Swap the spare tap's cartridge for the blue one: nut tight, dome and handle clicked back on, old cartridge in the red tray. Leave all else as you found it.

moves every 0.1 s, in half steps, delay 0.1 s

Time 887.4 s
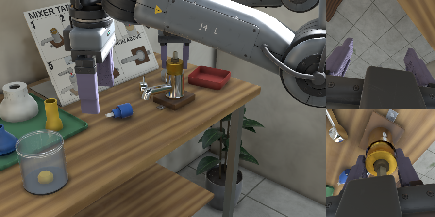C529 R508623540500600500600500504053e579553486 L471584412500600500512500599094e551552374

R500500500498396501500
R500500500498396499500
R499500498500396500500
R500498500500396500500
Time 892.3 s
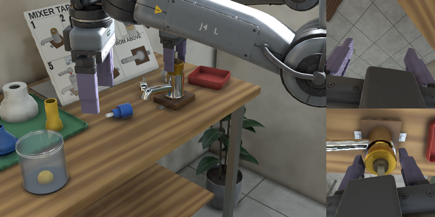C529 R508623539500600499556501583064e581553489 L471584412500600500512500599094e551552374

R501500502502604499500
R500500500500604500500
R500500500500604500500
R500502500500604500500
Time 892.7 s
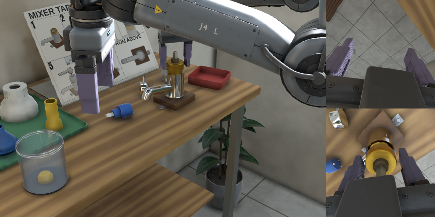C529 R508623540500600500596500526064e580553486 L471584412500600500512500599094e551552374

R500502500502604499500
R500500500501604498500
R500500500499604498500
R500500500500604500500
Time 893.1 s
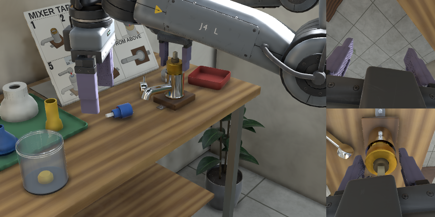C529 R508623539500600500580500440064e577553485 L471584412500600500512500599094e551552374

R499500498502604499500
R499500498502604499500
R500502500500604500500
R500502500499604498500
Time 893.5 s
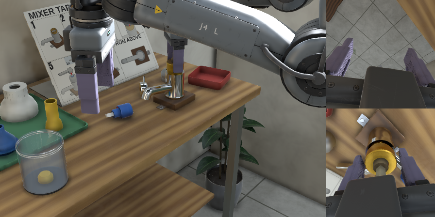C529 R508623539500600501511501401064e570552483 L471584412500600500512500599094e551552374

R500500500499592498500
R500500500500574500500
R501502498499548498500e479494493
R500500500501520498500
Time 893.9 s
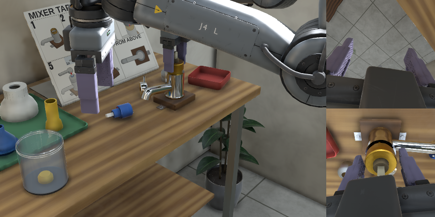C529 R508623539499600500444499417064e560550480 L471584412500600500512500599094e551552374

hold
hold
R499500498500498500475
hold
